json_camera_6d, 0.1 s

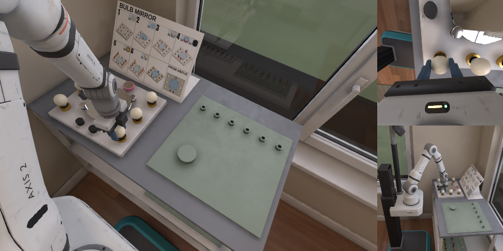R -248 22 683, -9 56 82, 34 -76 55, 43. Base. Camera 671, 8 -56 -82
{"arm": {"position": [-0.248, 0.022, 0.683], "rotation": [-0.937, -0.327, 0.125, 0.339, -0.761, 0.553], "gripper": 0.043}, "base": [0.000, 0.000, 0.000]}

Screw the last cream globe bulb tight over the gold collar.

{"arm": {"position": [-0.247, 0.023, 0.685], "rotation": [-0.661, -0.651, 0.373, 0.745, -0.513, 0.426], "gripper": 0.033}, "base": [0.000, 0.000, 0.000]}
